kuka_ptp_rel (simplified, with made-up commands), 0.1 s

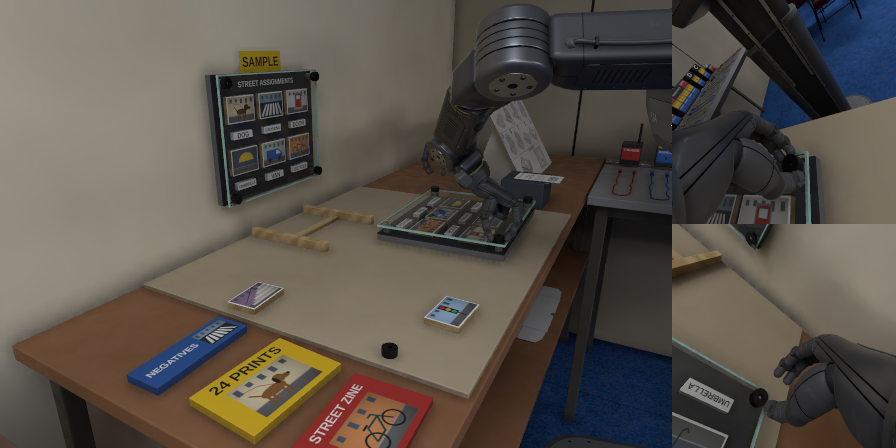R joints 93 67 -114 108 45 -58 81, 536 -345 101, 0 0 -100, 93 -36 0, 26, tips 12 20 104, 20 58 105, 5 59 105, -8 34 55, -18 33 50. L joints 94 12 -124 90 -42 63 70, 372 4 58, -1 0 -100, 96 29 -1, 19, tips 16 -23 104, 20 -54 105, 5 -56 105, -9 -36 47, -18 -35 43. Torso joints 726. Base. Camera 390 951 394, 30 -90 -32, -95 -31 -2

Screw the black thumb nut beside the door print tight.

L: GRIP(22.1)
L: SET_index({index_x 0.3, index_y -2.0, index_z -0.9})
